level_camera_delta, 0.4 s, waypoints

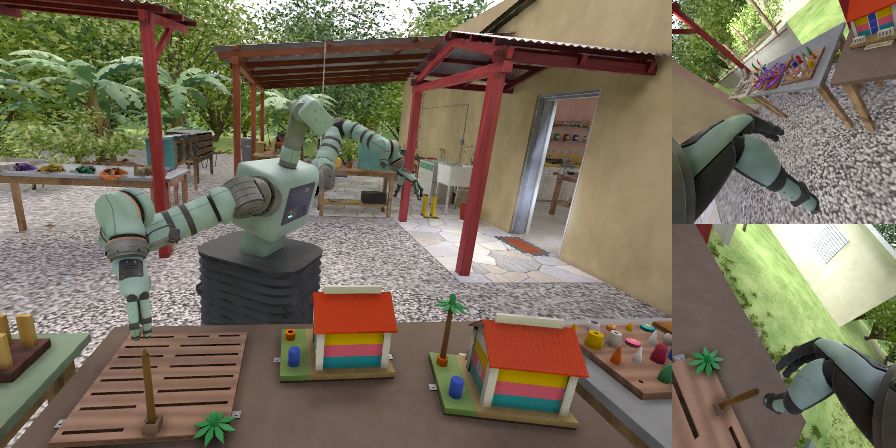R -309 347 520, 0 100 0, 46 0 -89, 33, tips 12 17 104, 20 63 105, 5 63 105. L 305 260 1383, 0 100 0, -93 0 38, 81, tips 13 10 103, 18 -89 104, 3 -90 105. Base. Camera 1280, 2 27 96, 100 -6 0

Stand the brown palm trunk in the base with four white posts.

R500523501500500500490t501507499i500493499m500494499 L501500500500500501500 B500500500
